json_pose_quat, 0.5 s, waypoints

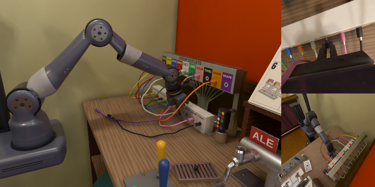R 705 -88 931, 37 0 -93, -1 -100 0, 13. Base. Camera 164 -813 1335, 38 86 -32, 91 -41 0
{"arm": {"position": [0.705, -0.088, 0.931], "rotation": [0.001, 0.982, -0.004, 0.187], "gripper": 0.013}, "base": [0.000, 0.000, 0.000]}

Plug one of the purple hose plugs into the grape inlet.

{"arm": {"position": [0.726, -0.087, 0.933], "rotation": [0.000, 0.981, -0.004, 0.196], "gripper": 0.000}}
